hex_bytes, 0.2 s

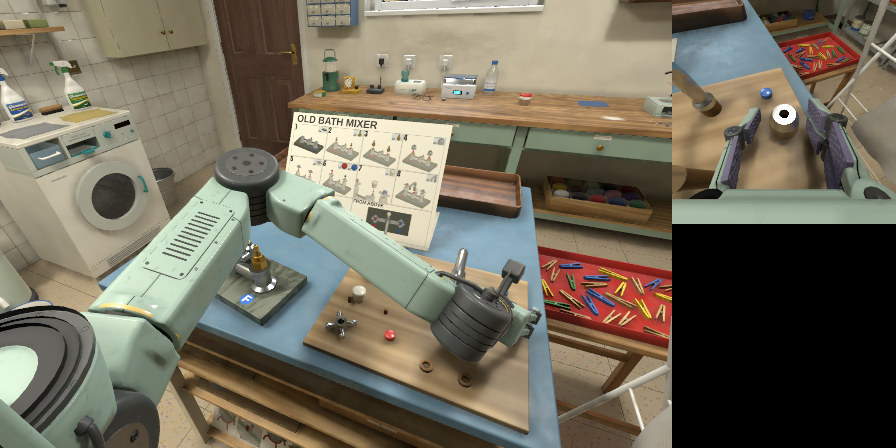R 290 463 403, 58 57 58, 70 0 -71, 59. Base. Camera 508, -2 56 83, 100 4 0

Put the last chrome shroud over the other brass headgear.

7FE8047FE800800800D70800800800
